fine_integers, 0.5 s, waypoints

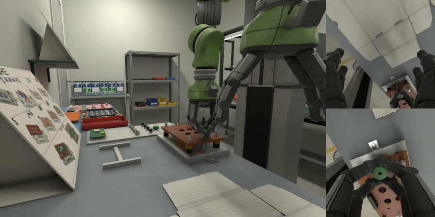R 357 163 78, 0 0 -100, 94 -33 0, 0, tips 19 -6 146, 18 0 144, -18 5 145, -18 -1 144. L 403 398 174, 0 0 -100, 83 -56 0, 126, tips 18 74 147, 18 -74 147, -18 -74 147, -18 74 147. Base. Camera 661 585 228, -38 -91 -16, -92 39 -1
35680,16338,7774,-25599,-18181,-94,0,1935,-629,14632,1842,38,14401,-1842,457,14543,-1842,-120,14414,40324,39788,17403,27708,14758,40,12610,1842,7400,14657,1842,-7408,14653,-1842,-7408,14653,-1842,7408,14653,0,0,0

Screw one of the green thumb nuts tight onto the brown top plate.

35664,16188,8391,-25658,-18176,6,0,1834,591,14017,1842,-1429,13612,-1842,-1357,13592,-1842,1384,13654,40363,39775,17350,27707,14760,24,12610,1842,7401,14657,1842,-7409,14653,-1842,-7409,14653,-1842,7409,14653,-69,30,2
